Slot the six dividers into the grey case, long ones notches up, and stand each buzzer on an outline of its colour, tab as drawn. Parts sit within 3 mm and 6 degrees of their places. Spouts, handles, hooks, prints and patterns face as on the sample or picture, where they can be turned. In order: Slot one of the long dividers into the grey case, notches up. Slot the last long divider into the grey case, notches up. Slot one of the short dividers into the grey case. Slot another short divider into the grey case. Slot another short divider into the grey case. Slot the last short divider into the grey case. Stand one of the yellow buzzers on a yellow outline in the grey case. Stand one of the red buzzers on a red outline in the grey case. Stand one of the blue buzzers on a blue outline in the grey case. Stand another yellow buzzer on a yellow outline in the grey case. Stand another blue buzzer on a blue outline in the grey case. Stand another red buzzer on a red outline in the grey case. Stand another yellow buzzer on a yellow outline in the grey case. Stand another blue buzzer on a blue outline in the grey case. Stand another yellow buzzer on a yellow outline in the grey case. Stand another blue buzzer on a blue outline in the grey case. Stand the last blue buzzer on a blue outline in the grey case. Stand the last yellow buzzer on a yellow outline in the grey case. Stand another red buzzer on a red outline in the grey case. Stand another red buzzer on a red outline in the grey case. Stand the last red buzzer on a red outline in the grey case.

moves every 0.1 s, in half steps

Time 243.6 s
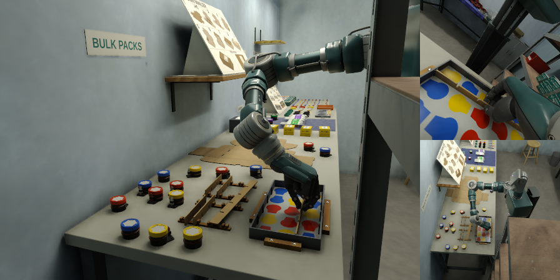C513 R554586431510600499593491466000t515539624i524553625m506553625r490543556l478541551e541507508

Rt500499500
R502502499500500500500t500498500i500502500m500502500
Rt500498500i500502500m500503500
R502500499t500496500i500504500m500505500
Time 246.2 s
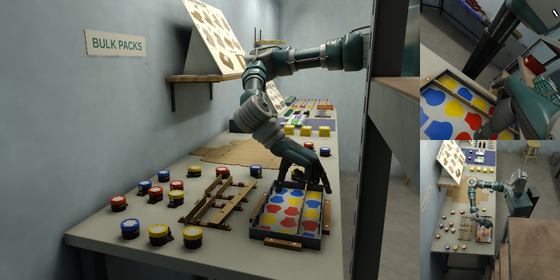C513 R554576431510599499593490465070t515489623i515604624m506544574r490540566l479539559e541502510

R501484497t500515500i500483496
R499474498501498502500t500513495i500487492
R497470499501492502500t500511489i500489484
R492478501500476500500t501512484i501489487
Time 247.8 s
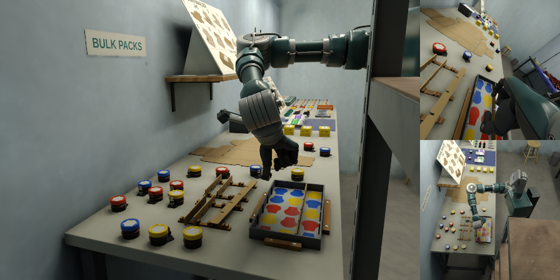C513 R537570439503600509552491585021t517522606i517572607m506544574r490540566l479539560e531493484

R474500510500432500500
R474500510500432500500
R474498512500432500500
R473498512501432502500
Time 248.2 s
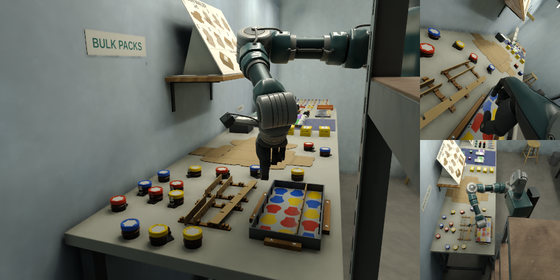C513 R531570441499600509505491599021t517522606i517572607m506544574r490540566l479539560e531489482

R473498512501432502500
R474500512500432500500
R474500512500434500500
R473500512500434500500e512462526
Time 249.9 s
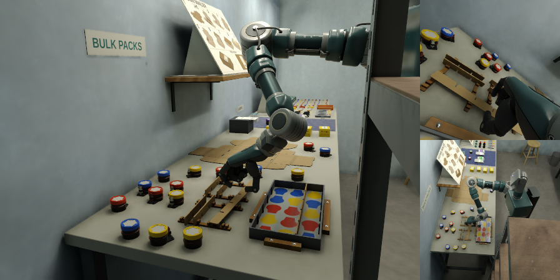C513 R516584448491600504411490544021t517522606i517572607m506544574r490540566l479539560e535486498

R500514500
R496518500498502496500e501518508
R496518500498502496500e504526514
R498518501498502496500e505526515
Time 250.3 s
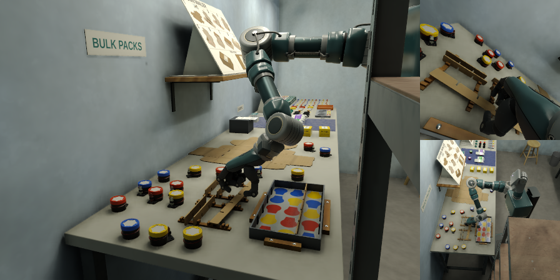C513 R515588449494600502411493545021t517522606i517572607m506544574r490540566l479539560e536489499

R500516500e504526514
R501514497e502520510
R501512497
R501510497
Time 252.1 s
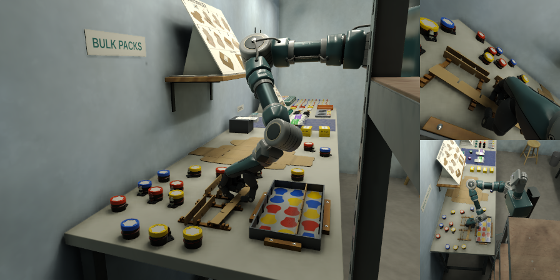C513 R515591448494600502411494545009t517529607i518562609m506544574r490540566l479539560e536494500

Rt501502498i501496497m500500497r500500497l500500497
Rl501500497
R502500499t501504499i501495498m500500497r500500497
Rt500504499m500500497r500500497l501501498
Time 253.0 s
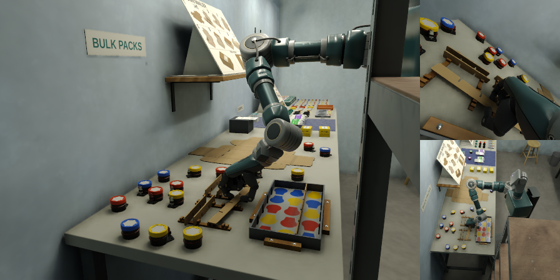C513 R515591448494600502411494545008t518530607i518562608m506544566r490540559l479540553e536494500

hold
hold
Rm500501499r499501499
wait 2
R502498499
R502496499
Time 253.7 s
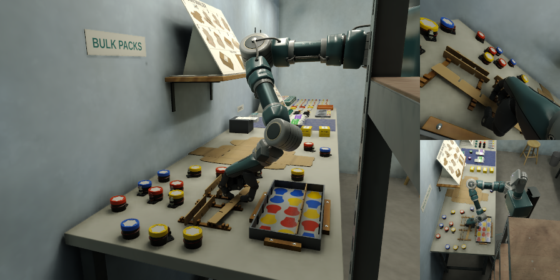C513 R515591449494600502411494545009t518530607i518562608m506545564r490541558l478541553e536494501

R501492497
R501488497
R501488497
R501492497
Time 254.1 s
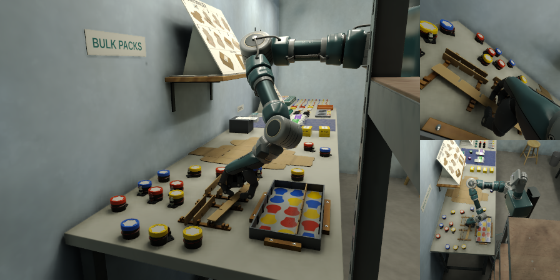C513 R515589449494600502411494545009t518530607i518562608m506545564r490541558l478541553e536492501

hold
hold
hold
R504492498
R504480498
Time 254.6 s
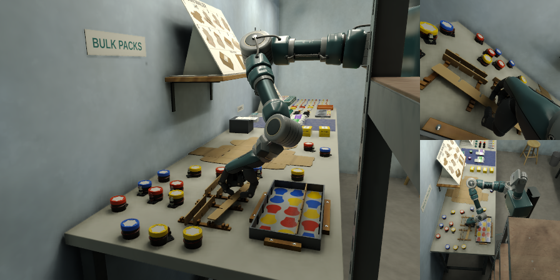C513 R515588449494600502411494545009t518530607i518562608m506545564r490541558l478541553e536492501

R501462497
R501448497500502500500t499503499i501494497r500501500
R509452491500512500500
R518468487499526498500
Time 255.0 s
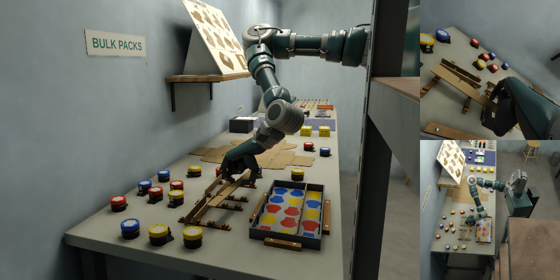C513 R516579448494600502414494550009t518530607i518562608m506545564r490542558l478541553e537486502

R530484478499544498500
R539494474499558498500
R543500469499564498500
R546500470499568498500
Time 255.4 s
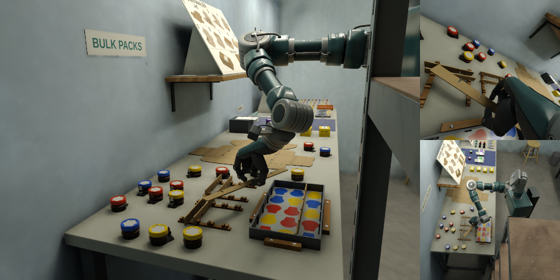C513 R524577443497600503441496581009t518530607i518562608m506545564r490542558l478541553e534492494

R548500470499570498500
R548500470498568496500e489526452
R546500470497568497500e491506456
R544500471497568499500e492490458
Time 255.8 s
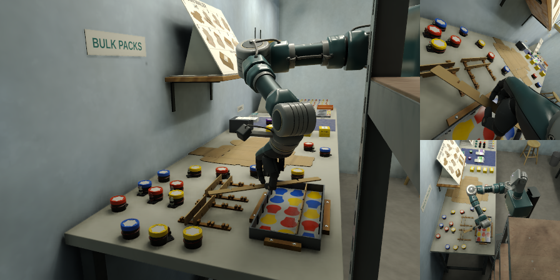C513 R534577437499600502488498599009t518530607i518562608m506545564r490542558l478541553e531498484

R547508472498568501500e494502468
R544514471498566501500
R536528477497554499500
R526538484497540499500
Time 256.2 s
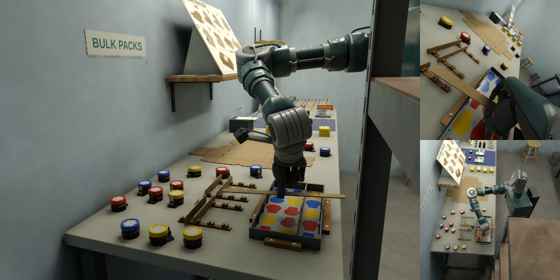C513 R541580432500600501527499596009t518530607i518562608m506545564r490542558l478541553e531502479

R516536493498522501500
R509524496
R503510497
R501502497500500500500
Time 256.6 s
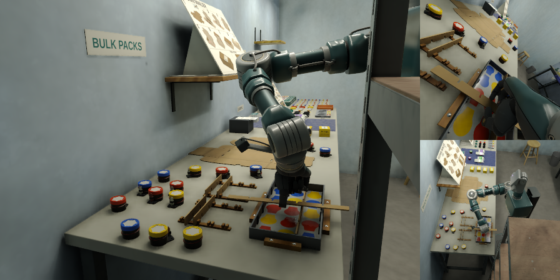C513 R543586431500600500536500593009t518530607i518562608m506545564r490542558l478541553e531506479

hold
hold
R500500500
R500502500
R501504497
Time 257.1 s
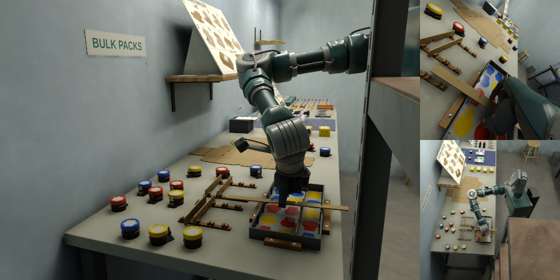C513 R543586431500600500536500593009t518530607i518562608m506545564r490542558l478541553e531506479

R501506497
hold
R502504499
R502506499
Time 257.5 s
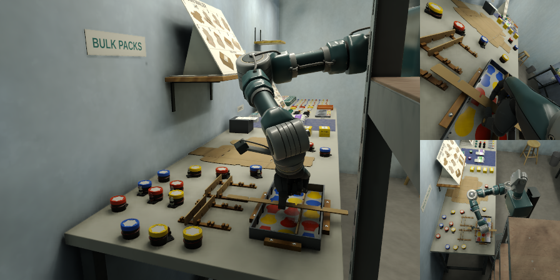C513 R543587431500600500536500593009t518530607i518562608m506545564r490542558l478541553e531507479

R502506499
R502498499
hold
hold
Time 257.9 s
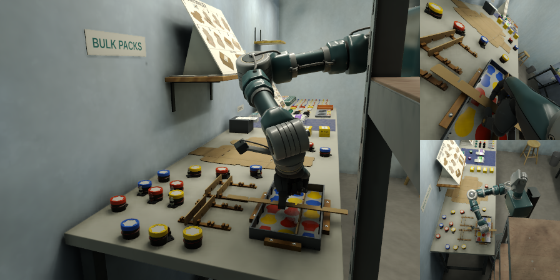C513 R543587431500600500536500593009t518530607i518562608m506545564r490542558l478541553e531507479

hold
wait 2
R504500498t499502499i500496499
R504500498500498500500t500501500i500499500
Rt500499500i500501500
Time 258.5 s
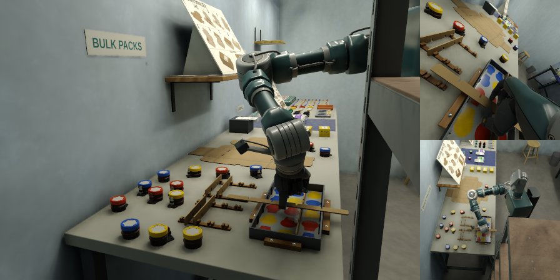C513 R543587431500600500536500593009t518530607i518562608m506545564r490542558l478541553e531507479

R501500497500500500500t500498500i500502500
Rt500497500i500503500
Rt500497500i500503500
R502492499t499493501i499508500m500499503r500500502l500500502
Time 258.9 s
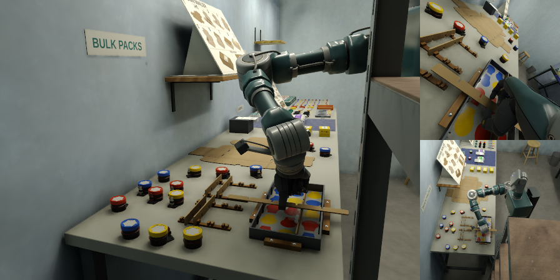C513 R543587431500600500536500593013t518527607i518565608m506545564r490542558l478541553e531507479

R502482499t499494499i499508499m500499505l501498503
R502466499t499496499m500500506r500497504l501497503
R501458497m500500506r500497504l501498503
R501466497m500500505
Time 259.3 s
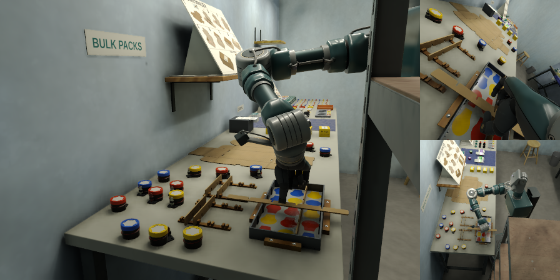C513 R543581431500600500536500593022t517521607i517572607m506544571r490539562l479538556e531503480

R502482499500502500500r500500502l500500502
R500492500r500500502
hold
Rr500500502l500500501
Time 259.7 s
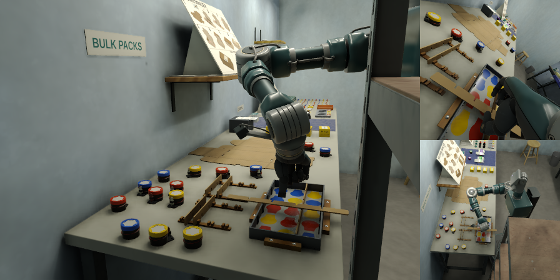C513 R543579431500600500537500593022t516521607i517573607m506544574r490539565l479538558e531502480

Rr500501501
Ri500500501r500501501l500501501
Rt501498504i500503506m500500505
Rt501490513i501514515m499505523
Rt501478517i501526516m498528544
Rt500471512i504528509m499551544
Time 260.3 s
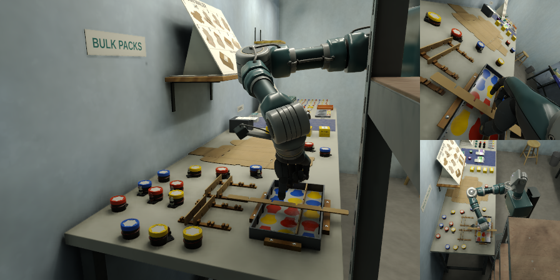C513 R543579431500600500537500593042t518511619i517588622m505548598r490540566l478539559e531502480

Rt500476504i505515503m499555528
Rt498488499i506505500m503539508
Rt498495499i504502500
Rm502506499
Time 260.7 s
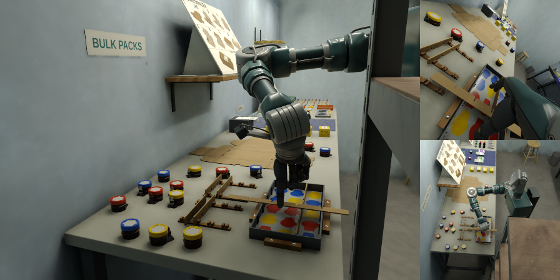C513 R543579431500600500537500593096t516489623i523603625m506604625r490540566l478539559e531502480

Rm500502500
Rt499505501i500499500m500498500
Rt500512501i500492501m500492500
Rt500516501i500488501m500488500
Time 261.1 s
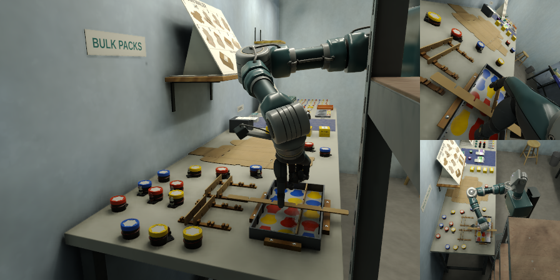C513 R543579431500600500537500593095t515493624i524602625m506603625r490540566l478539559e531502480

R502498499495500502500t500514500i500487500m500487500
R503496501491500504500t500513500i500489500m500488500
R503496503487500506500t500513500i500489500m500488500
R503500503487500506500t500514500i500488500m500488500
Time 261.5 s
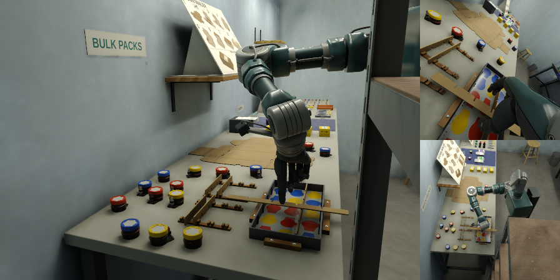C513 R543578431497600494537506593062t515510624i524587626m506587625r490540566l478539559e531501484

R503500503485500507500t500512500i500489500m500488500
R503500503485500507500t500509500i500488500m500488500
R503500503485502507500t500499500i500499500m500499500
R503500503485502505500t500497500i500499500m500499500
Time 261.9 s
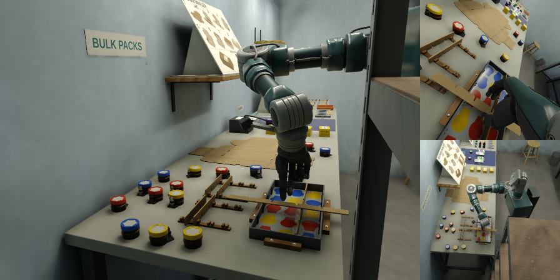C513 R544579432493598484536518591038t515521624i524574626m506574625r490540566l478539559e533501490

R503500503485500505500t500502500i500497500m500496500
R503500503485500507500t500503500m500496500
R503500503485500507500t499500500i500499500m500499500
R503500503485500507500t499500500i500499500m499500500
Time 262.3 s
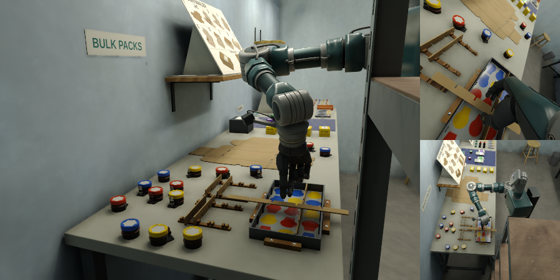C513 R544579433489596474536528589035t515522624i524571626m506572625r490540566l478539559e535501497

R503500503485500507500t500504499i500497499m500497499
R503500501485500507500t500503500i500498500m500497500
R503500503485502505500t501504500i500497500
R503500503485502505500t500499500i500501500m500501500
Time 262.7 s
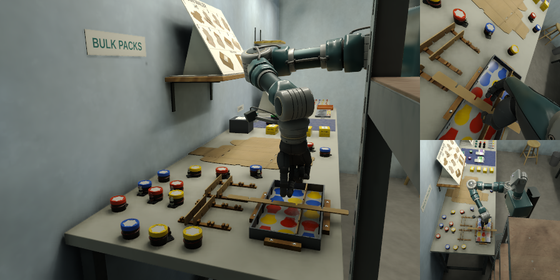C513 R544578433485591463535540585031t515524624i524570625m506570625r490540566l478539559e538502504

R503500503487500506500t500499500m500501500
R504500500489500505500
R503500501491500504500
R502500499m500499500
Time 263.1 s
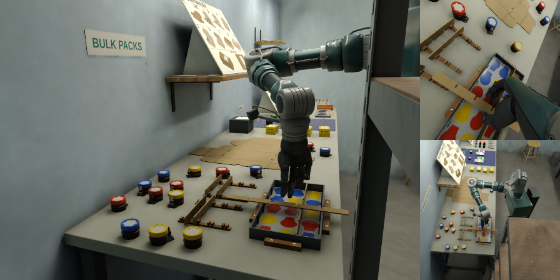C513 R544578433482588456534548581033t515523624i524570625m506571625r490540566l478539559e541503510

hold
hold
R501508497
R499516498
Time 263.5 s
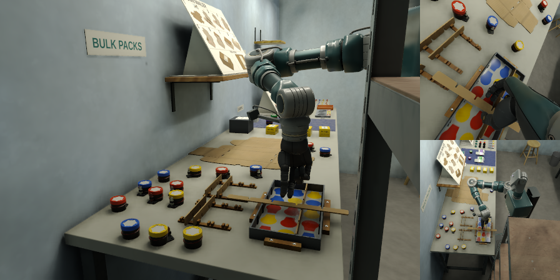C513 R544579434481587454533549580032t515523624i524571625m506570625r490540566l478539559e541503510

R500520500498500501500
R502520499
R502518499
R501516497
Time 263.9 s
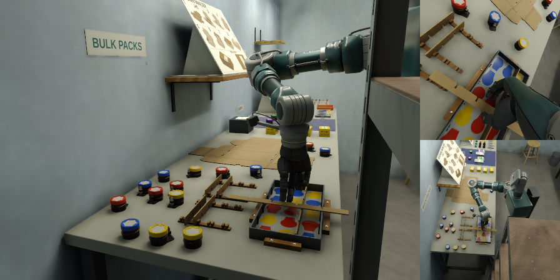C513 R544583434481586453533550580032t515523624i524571625m506570625r490540566l478539559e542506510

R501512497
R501508497
hold
hold
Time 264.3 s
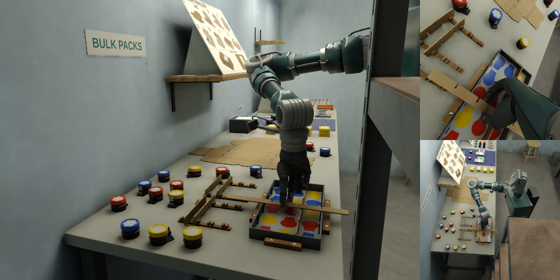C513 R544585434481586453533550580032t515523624i524571625m506570625r490540566l478539559e542507510

hold
R503502501
R503504503
hold
hold
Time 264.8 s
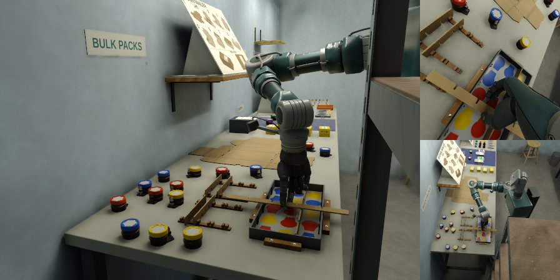C513 R544586434481586453533550580033t515523624i524571625m506570625r490540566l478539559e542507511

hold
hold
R501500497
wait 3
R502500495
R501500493t500505500i500498500m500498500
R499498494503502501500t501507499i500497500m500497500r500501498l501500498
R499496494r500500497
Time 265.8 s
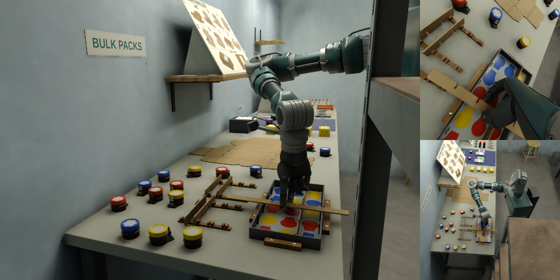C513 R544586433481586454533550580030t515525624i524570625m506569625r490540566l478539559e541507509

R499496494500500500500t501506499i500497500m500497500r500500497l501500497
R499498494t500506499i500497499m500497499r500500497
R500498496t500504499r500500497l500500498
R500498496i500498500m500498500r500501498l500501498
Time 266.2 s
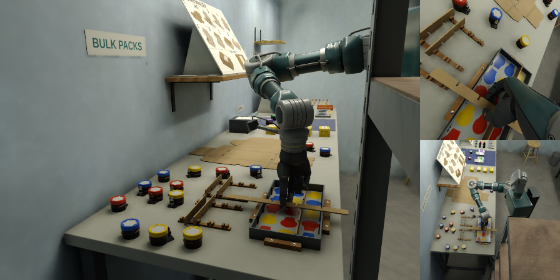C513 R543585432481587454533550580019t516531623i524565624m506565624r490540561l479539556e541507509

R499496494t500502500m500499500
R499492492m500499500r500501499
R499492492t500502500i500498500m500498500
R499492494t500504499i499497499m500497499
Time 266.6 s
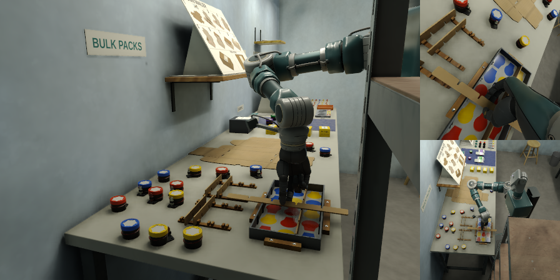C513 R543584432481587454533550580016t516533623i524564625m506564624r490541560l479540554e541506508

R502492495t499497501i500499500m500500501r500499506l500499505
R503494497t499499502i500497501m500497501
R501496497t499499502
R502496499t500502501i500496500m500496500
